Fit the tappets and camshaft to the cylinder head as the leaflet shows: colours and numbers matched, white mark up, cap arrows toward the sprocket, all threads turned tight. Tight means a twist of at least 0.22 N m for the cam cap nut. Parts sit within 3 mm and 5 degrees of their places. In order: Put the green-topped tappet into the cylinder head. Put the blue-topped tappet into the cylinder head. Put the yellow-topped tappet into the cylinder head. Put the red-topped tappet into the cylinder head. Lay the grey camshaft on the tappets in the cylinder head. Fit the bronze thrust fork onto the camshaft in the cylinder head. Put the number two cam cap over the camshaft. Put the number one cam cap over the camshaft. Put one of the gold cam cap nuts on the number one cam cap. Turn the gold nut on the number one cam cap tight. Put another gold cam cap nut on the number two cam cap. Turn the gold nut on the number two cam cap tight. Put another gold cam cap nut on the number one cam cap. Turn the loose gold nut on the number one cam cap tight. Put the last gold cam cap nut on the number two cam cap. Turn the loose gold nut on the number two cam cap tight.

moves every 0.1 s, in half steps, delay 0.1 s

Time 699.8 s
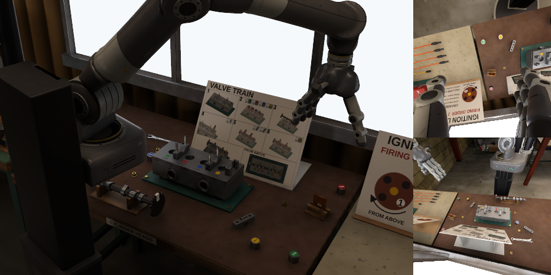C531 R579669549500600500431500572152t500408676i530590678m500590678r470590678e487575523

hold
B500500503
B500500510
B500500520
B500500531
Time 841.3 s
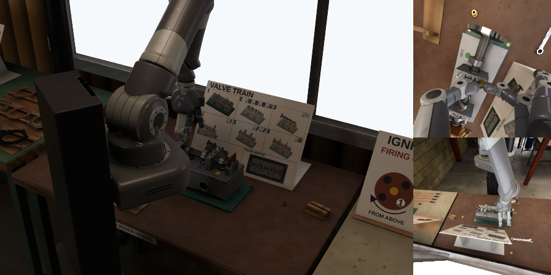C531 R479732643495599491544510589006t500483658i530609669m500512660r470609669e493585589

R502502497500610500500i500492505r500492505
R502502497500612500500i500492504r500493504
R501502496500612500500e477484494
R501502496500602500500i500496502
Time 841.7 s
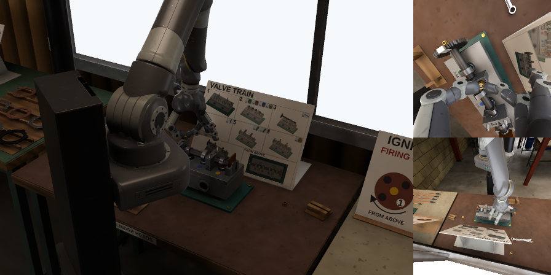C531 R480732642490599498596511524006t500483658i530599674m500512660r470600674e488581588

R501502496500564500500i500496502r500498501
hold
hold
R499502497498498499500
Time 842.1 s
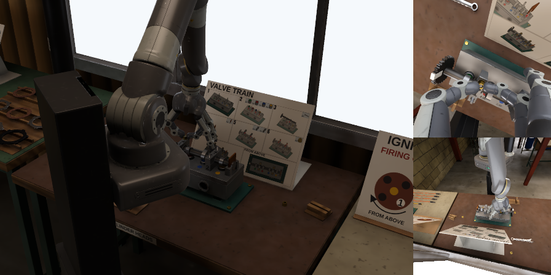C531 R480732642489599502598511485006t500483658i530595676m500512660r470598675e486580587

hold
hold
R500500500500500500500
hold
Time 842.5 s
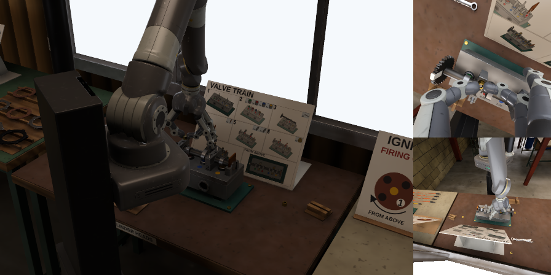C531 R480732642490599502598510485006t500483658i530595676m500512660r470598675e485580588

hold
hold
R501500498500500500500t500505497m500493496r500499500
R499502497500494500500t500502499m500497498
R498502499500454500500t500499500m500501500r500501500
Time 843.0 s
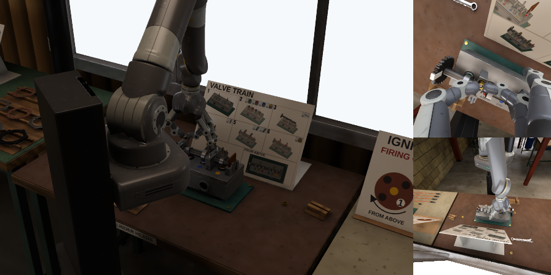C531 R480732642490599502598510485006t500483658i530595676m500512660r470597676e485580588

R497502501500412500500t500498500m500502500r500501500
R499502502500392500500t500496500m500503500
R498500503500388500500t500495500m500504500
R496500502498388499500t500498500
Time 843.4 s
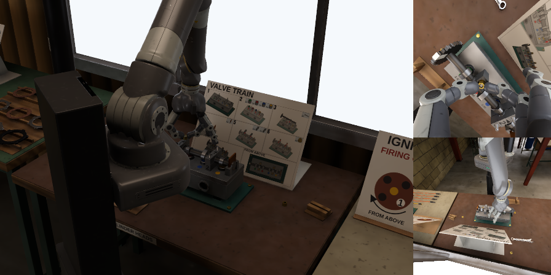C531 R480732642491600496587510549011t500481658i530595676m500515660r470598675e491583588

R499500502498388499500i500511494m500503500r500510494
R499500502500388500500i500518490r500515491
R497500501500388500500i500523486r500516490
R498498499498388499500i500518488r500515489
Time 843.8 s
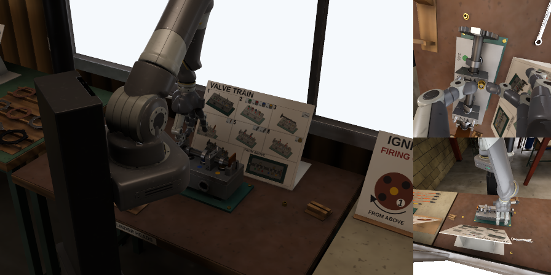C531 R479732643499600490508510599015t500479658i530611667m500518660r470611668e494586589

R497500498498398499500i500512491r500512490e512508501
R498500499500438500500i500506494r500509492
R500500500500478500500
Ri500503497r500503498
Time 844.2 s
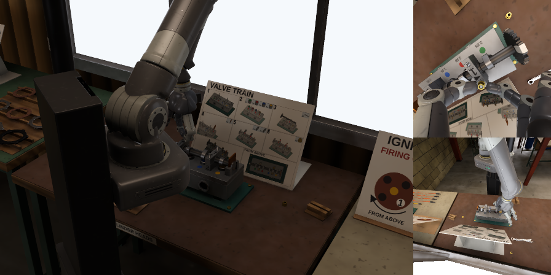C531 R479732642504599491459510591016t500479658i530620661m500518660r470623658e496587589

Ri500503497
R500500500500500500500t500504500i500505495m500496500
R500500500500490500500t500505500m500495500
R500500500500482500500t500505500m500495500
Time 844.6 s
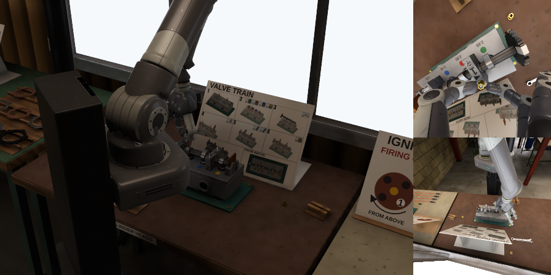C531 R479732643505599491456510589010t500482658i530620661m500515660r470625657e496587589

Rt500504500m500495500
R499500502500500500500t500499500m500495500
R499502502500504500500t500500499m500499499
R500502500500506500500t500502498i500503497m500496497r500498501
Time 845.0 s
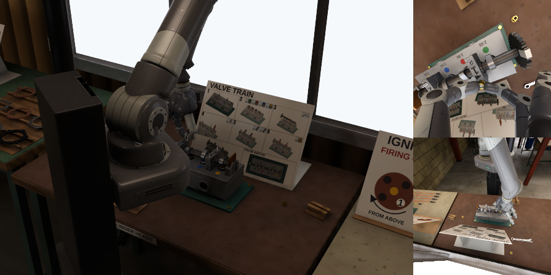C531 R479732643505599491453510588006t500482658i530619662m500512661r470625657e496587589

R500502500500510500500t500504498i500501499r500496504
R502500501500518500500i500499500m500496498r500495505
R502500501500554500500i500499500r500492506
R503502499500592500500r500495504
